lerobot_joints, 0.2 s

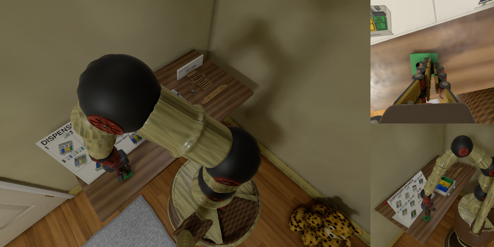R joints -35 4 40 112 0 24 46, 363 233 33, -1 -1 -100, -19 -98 1, 5. Torso joints 206. Base. Camera 25 151 860, 36 -33 -87, -66 -75 0
{"j1.pos": -34.9, "j2.pos": 3.5, "j3.pos": 40.3, "j4.pos": 112.2, "j5.pos": -0.1, "j6.pos": 24.4, "j7.pos": 46.1, "grip.pos": 4, "t1.pos": 206.3, "forward.pos": 0.0, "left.pos": 0.0, "turn_left.pos": 0.0}

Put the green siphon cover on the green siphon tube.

{"j1.pos": -34.8, "j2.pos": 2.9, "j3.pos": 39.8, "j4.pos": 112.4, "j5.pos": -0.1, "j6.pos": 25.3, "j7.pos": 45.9, "grip.pos": 0, "t1.pos": 206.3, "forward.pos": 0.1, "left.pos": 0.1, "turn_left.pos": 0.0}
